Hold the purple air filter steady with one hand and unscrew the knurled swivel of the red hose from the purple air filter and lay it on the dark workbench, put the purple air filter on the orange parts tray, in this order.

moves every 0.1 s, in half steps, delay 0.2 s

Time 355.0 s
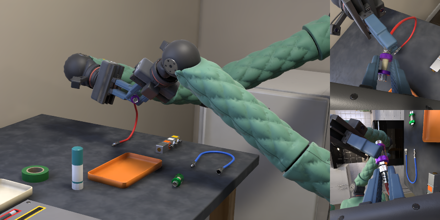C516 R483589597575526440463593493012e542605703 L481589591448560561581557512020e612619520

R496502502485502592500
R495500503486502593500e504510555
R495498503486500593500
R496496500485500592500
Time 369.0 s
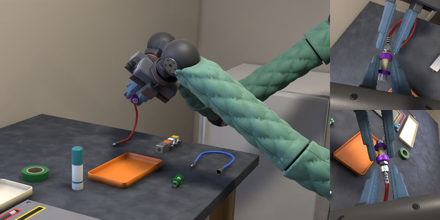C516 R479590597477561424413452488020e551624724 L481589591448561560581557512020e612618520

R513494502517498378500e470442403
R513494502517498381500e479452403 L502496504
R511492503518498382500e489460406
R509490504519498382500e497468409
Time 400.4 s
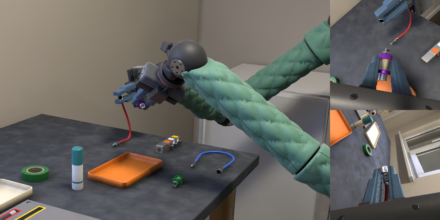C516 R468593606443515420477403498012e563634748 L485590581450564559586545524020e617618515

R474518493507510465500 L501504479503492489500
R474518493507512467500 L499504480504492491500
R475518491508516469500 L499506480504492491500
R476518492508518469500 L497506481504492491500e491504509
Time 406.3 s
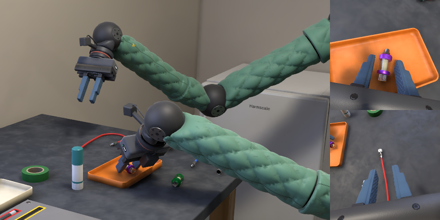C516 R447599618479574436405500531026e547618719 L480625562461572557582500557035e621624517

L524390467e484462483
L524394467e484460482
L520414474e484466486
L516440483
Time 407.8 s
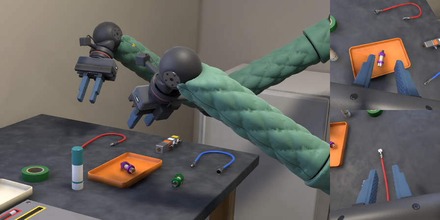C516 R447599618479574436405500531026e547618719 L486594552461572557582500557035e620612508

done
